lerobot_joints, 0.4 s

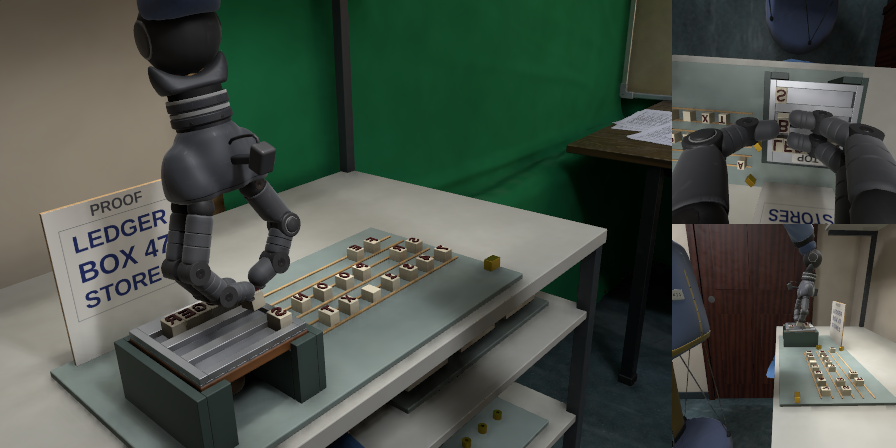R joints 124 13 -116 105 -70 37 81, 659 32 116, -16 -7 -98, -13 99 -5, 9, tips 0 -17 158, 15 15 160, -15 15 160. Torso joints 555. Base. Camera 125 316 421, 74 -56 -37, -62 -79 -5
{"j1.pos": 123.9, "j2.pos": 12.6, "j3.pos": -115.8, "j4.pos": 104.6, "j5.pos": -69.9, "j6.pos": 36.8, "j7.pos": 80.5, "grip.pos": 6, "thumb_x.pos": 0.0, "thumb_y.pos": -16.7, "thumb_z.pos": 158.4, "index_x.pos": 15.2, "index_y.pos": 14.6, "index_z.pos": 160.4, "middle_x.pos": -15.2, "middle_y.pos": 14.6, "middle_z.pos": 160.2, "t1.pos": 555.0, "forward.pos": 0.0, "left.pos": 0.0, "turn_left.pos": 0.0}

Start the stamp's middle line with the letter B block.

{"j1.pos": 123.8, "j2.pos": 13.3, "j3.pos": -115.6, "j4.pos": 106.0, "j5.pos": -69.2, "j6.pos": 34.6, "j7.pos": 81.6, "grip.pos": 0, "thumb_x.pos": 0.0, "thumb_y.pos": -14.4, "thumb_z.pos": 157.2, "index_x.pos": 15.2, "index_y.pos": 11.7, "index_z.pos": 159.2, "middle_x.pos": -15.2, "middle_y.pos": 11.6, "middle_z.pos": 158.6, "t1.pos": 555.0, "forward.pos": 0.0, "left.pos": 0.0, "turn_left.pos": 0.0}
